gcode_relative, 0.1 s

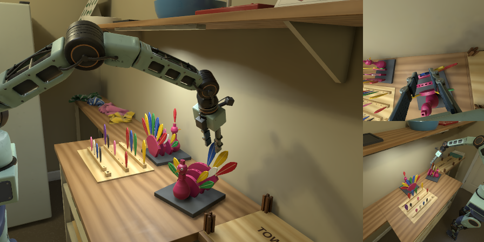R 729 -103 1070, 40 35 -85, 28 -93 -25, 37. Base. Camera 138 -910 1436, 47 84 -27, 87 -48 3

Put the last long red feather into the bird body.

G91 G1 X-2.5 Y-0.8 Z8.5 A0.0 B0.0 C0.0 S39.6
